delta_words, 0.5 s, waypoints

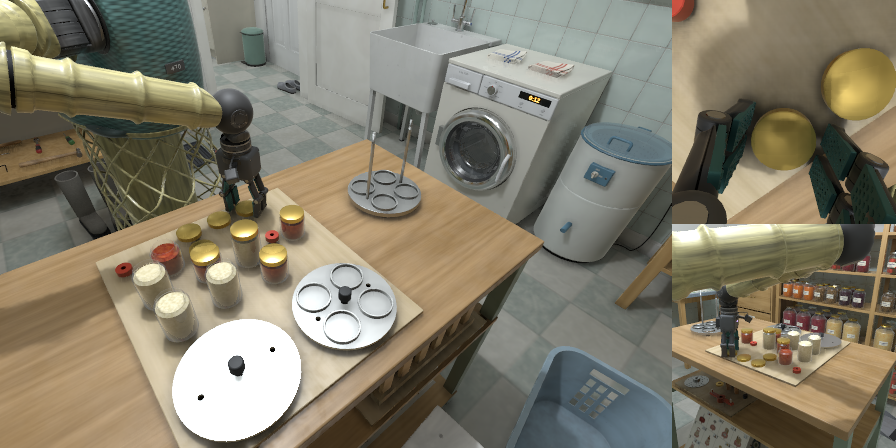R -199 535 690, 0 100 0, -96 0 28, 60. Base. Camera 565, 2 65 76, 100 -3 0

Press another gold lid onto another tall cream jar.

R right 1 tipaway 0 close 15 B500500500
